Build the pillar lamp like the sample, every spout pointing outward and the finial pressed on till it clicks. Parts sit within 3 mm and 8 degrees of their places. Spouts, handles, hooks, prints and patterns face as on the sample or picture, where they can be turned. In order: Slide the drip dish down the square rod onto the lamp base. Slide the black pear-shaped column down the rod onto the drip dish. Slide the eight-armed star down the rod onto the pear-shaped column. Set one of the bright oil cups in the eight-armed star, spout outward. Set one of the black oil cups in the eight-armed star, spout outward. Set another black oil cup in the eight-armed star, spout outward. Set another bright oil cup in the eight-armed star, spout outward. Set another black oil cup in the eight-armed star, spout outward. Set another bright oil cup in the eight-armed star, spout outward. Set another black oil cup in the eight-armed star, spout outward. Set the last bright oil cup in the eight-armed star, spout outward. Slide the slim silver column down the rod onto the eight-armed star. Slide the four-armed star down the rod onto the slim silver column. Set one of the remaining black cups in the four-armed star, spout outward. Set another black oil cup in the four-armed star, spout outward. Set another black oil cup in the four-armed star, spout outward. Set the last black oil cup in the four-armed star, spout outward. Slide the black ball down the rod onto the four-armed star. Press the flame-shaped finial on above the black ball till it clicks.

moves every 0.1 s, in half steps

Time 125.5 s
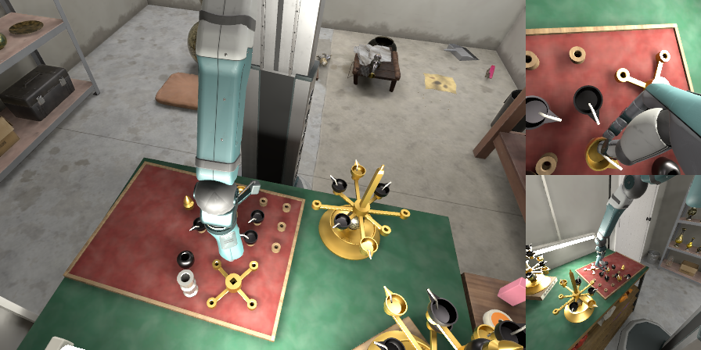C550 R484665337478580556529560426000t515538625i516555626m506543574e492533378

hold
R500494500m500500497
R501484498
R501466496
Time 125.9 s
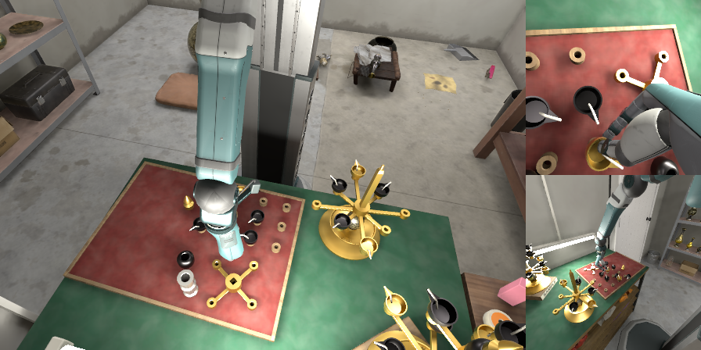C550 R484664337478580556529560426000t515538624i516554626m506544570e492531377

R501448496
R502440494
R501448496
R501466498
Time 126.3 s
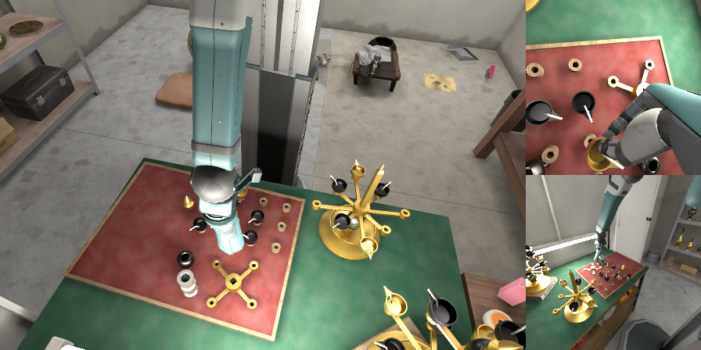C550 R484653336478580556529560425000t515538624i516554626m506543570e492519373

R500484500
hold
hold
hold
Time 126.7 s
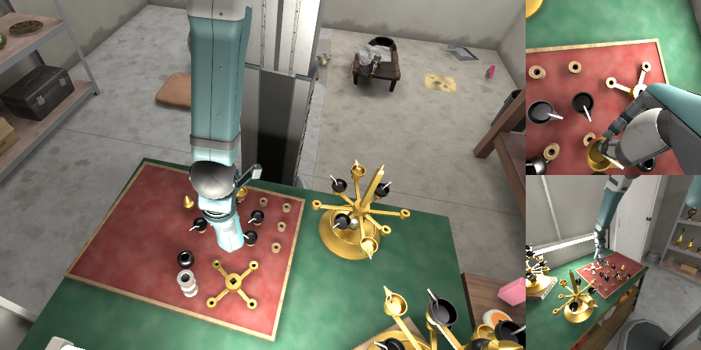C550 R484651336478580556529560426000t515538624i516554626m506543570e491517373

R506490500500502500500
R518480502500506500500
R541466503500514500500
R564458504500520500500
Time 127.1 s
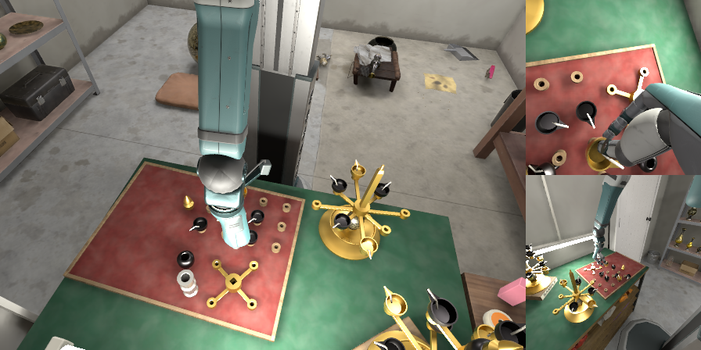C550 R490646337482580557524560424000t515538624i516554626m506543570e494512372

R586450506500528500500
R599450511500532500500
R609452514500536500500
R610458518502536501500
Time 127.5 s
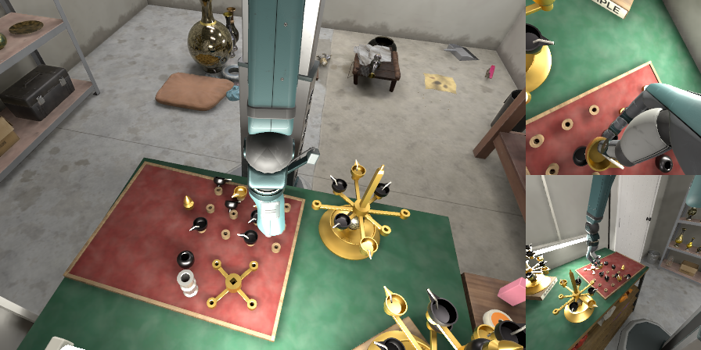C550 R511636339496580560506560420000t515538624i516554626m506543570e505500370

R613466521502536501500
R610476524502536501500
R597492525500532500500
R576508520500524500500
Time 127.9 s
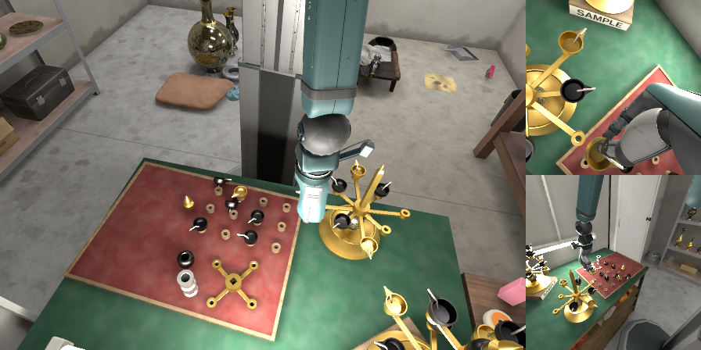C550 R533633344510580559487560421000t515538624i516554626m506543570e519493372

R543522511500514500500
R515528505
R500520500
hold
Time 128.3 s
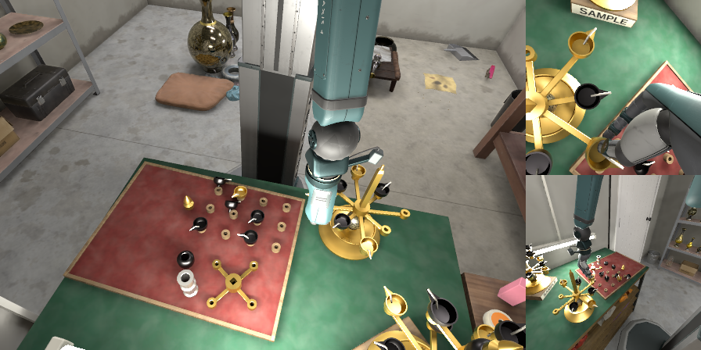C550 R536637345512580559484560422000t515538624i516554626m506543570e523497372

hold
hold
R498504499500502500500
R496510501
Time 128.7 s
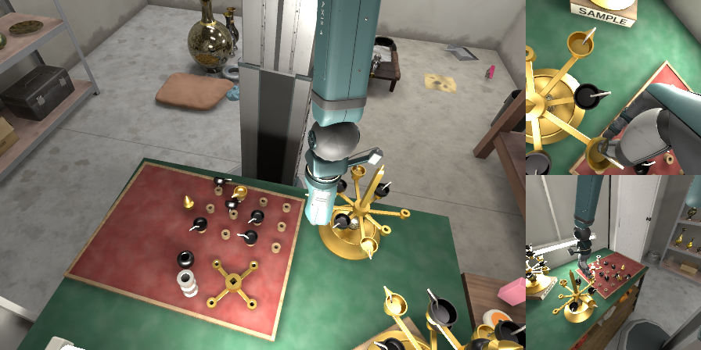C550 R536638345512580559483560422000t515538624i516554626m506543570e523498372

R497514501500502500500
R499514502
R499514502500502500500
R499512504500504500500
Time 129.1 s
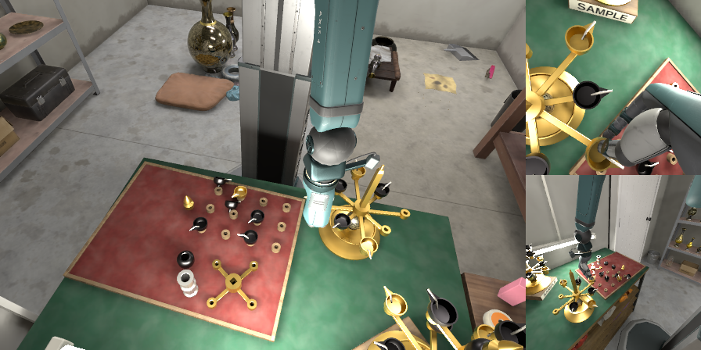C550 R536641345513580559482560422000t515538624i516554626m506543570e523500372

hold
hold
R500500500
hold
Rt500502500i500497499
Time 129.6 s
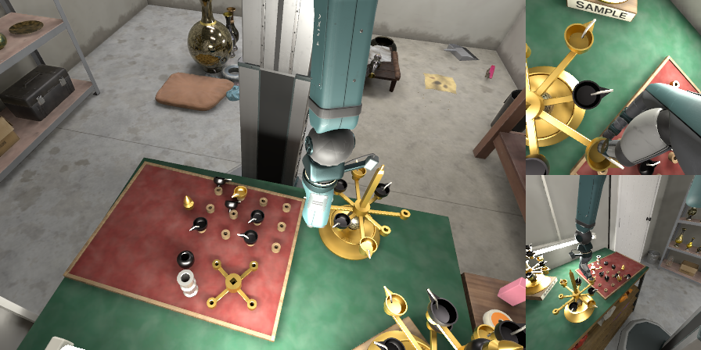C550 R536641345514580559482560422000t515538624i516554626m506543570e523501372

Rt500501500i500499500
Rt500499500i500501500
Rt500497500i500503500
Rt500495500i500505500
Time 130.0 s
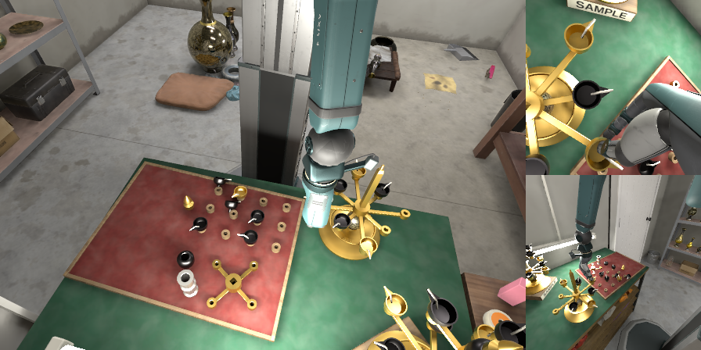C550 R536641345514580559482560422000t515537624i516556626m506543570e523501372

hold
Rt500498500i499505500m500500501
Ri499503500m500500502
Rm500500502
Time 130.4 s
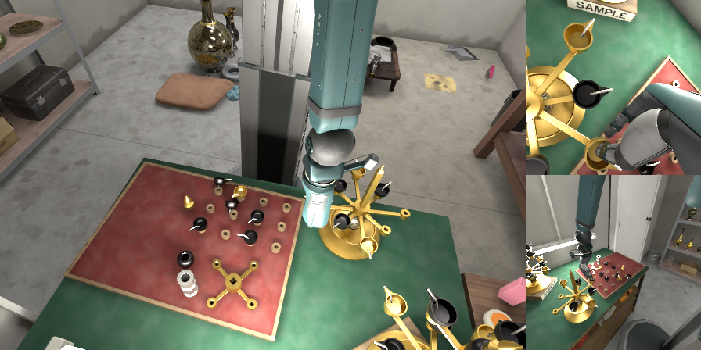C550 R536641345514580559482560422004t515533624i516560626m506544570e523501372

Rt500499500m500500502
R500498500m500500502
R500488500m500500502
R498474499i500500499
R496458501500496500500
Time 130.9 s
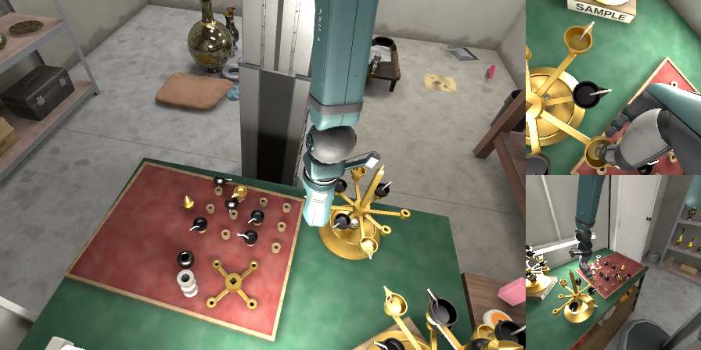C550 R536639345514580559482560422005t515533624i515561626m506543574e523499372

R489450501500488500500
R468462502500466500500
R446486504500444500500
R433518506502430501500
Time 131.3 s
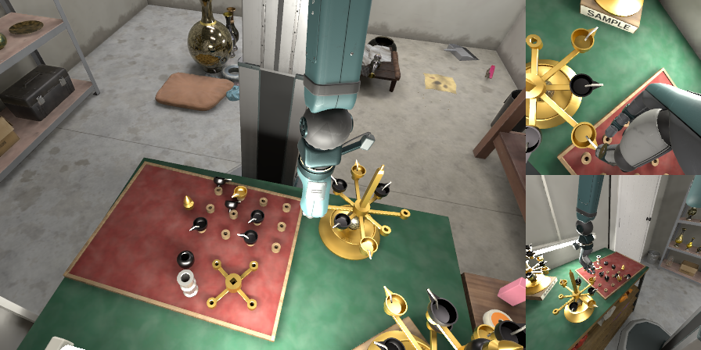C550 R529632346501580560499560420005t515533624i516561625m506544574e520492372

R431540505500426500500
R432560510500426500500
R436568511500428500500
R439570512500434500500
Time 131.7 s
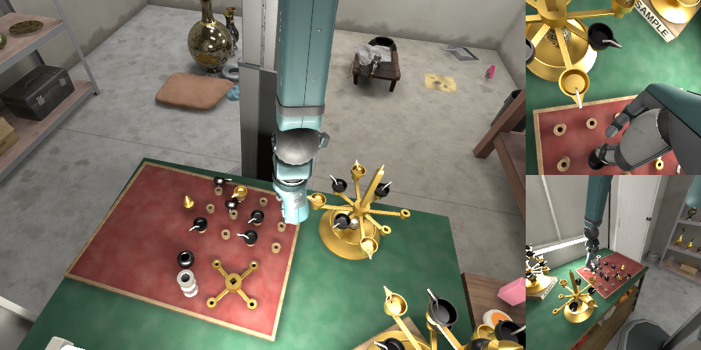C550 R514643347471580553539560430005t515533624i516561625m506544574e512502371

R448564511500444500500
R466550508500462500500
R484536503500480500500
R496518501
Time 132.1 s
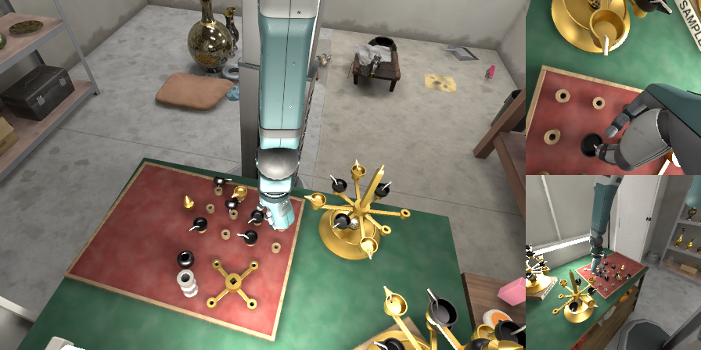C550 R506653348457580543557560444005t515533624i516561625m506544574e509512371

hold
hold
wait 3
R501500498
hold
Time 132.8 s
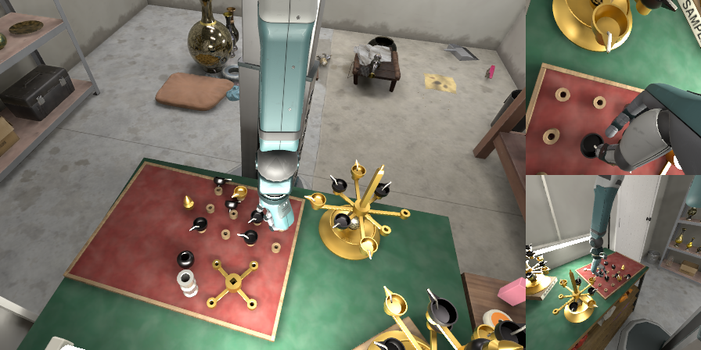C550 R506654348457580542557560444005t515533624i516561625m506544574e508513371

hold
hold
R500512500
R499526502
R497536503
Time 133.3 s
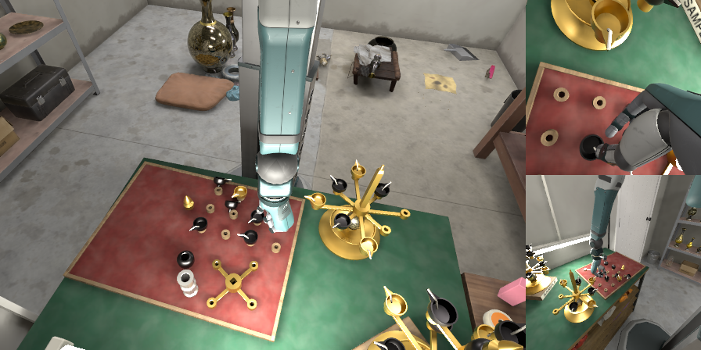C550 R506657348457580542557560444005t515533624i516561625m506544574e509515372

R497538503
R496536505
R496530505
R497518503
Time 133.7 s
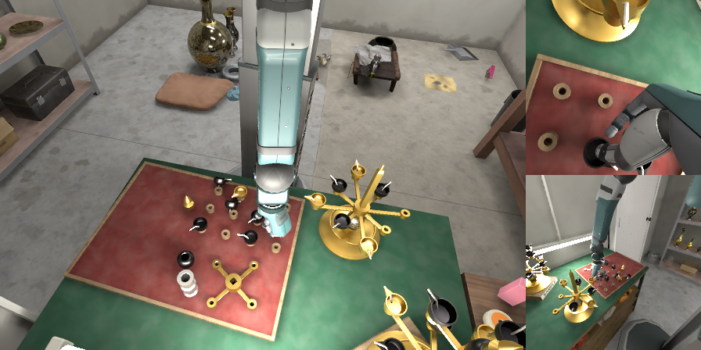C550 R506664349457580543557561445005t515533624i516561625m506544574e508523373

hold
hold
hold
Rt500504500i500497500
hold
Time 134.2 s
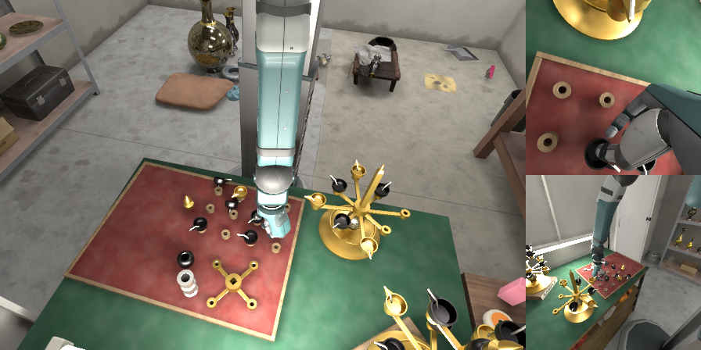C550 R505665349457580542557560444003t515534624i516560625m506544574e508524373

Rt500504500
Rt500504500i500497500
Rt500504500i500497500
Rt500504500i500497500
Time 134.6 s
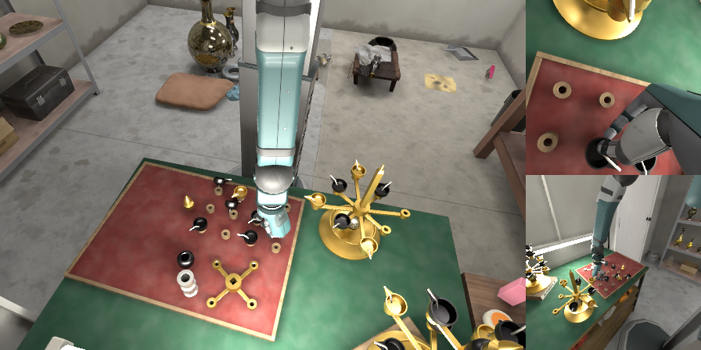C550 R505665349457580542557560444000t515538624i516557625m506544574e508524373

Rt500505500i501496500
Rt500502499i500498499
Rt500502499m500500498
R500500500i500498499m500500497
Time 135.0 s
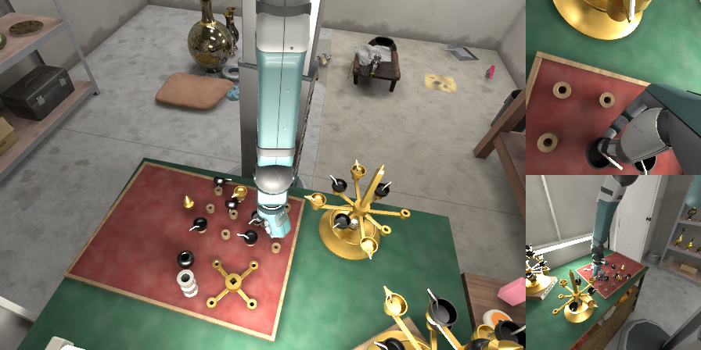C550 R505665349457580542557560444000t515539624i516556625m506544573e508524373

Rt500504499i500496499m500500497
Rm500500497
hold
hold
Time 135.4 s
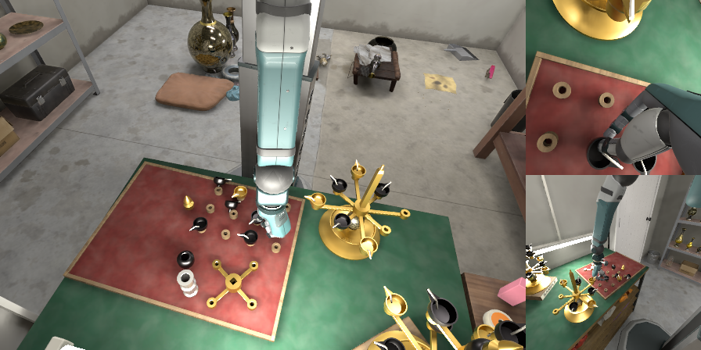C550 R505665349457580542557560444000t515540624i516556625m506544570e508524373

R500494500
R501482498
R503466497
R504448495
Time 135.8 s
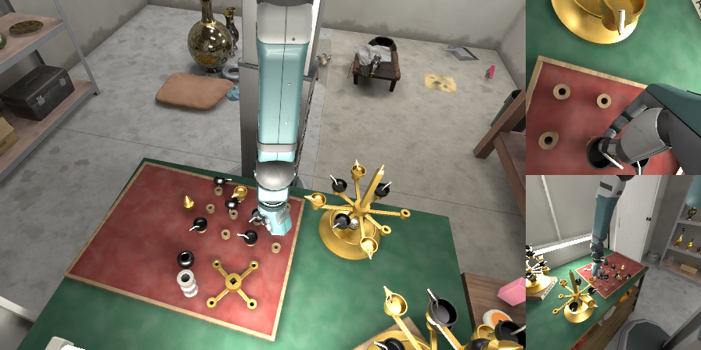C550 R506660348457580542557560444000t515540624i516556625m506544570e508520373

R503440497
R503448497
R502466501500500500500
R500484500
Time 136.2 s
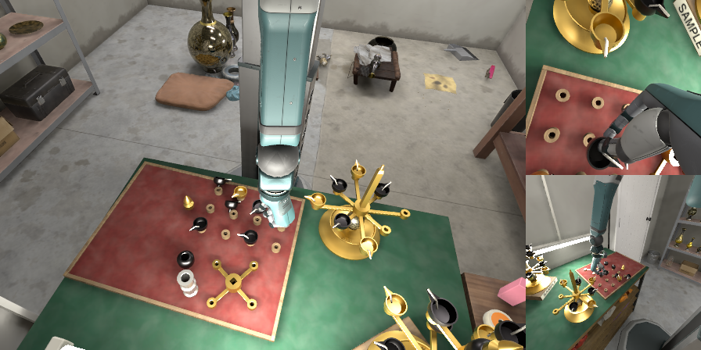C550 R506651348457580542557560444000t515540624i516556625m506544570e509510371

hold
hold
hold
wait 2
R499502502
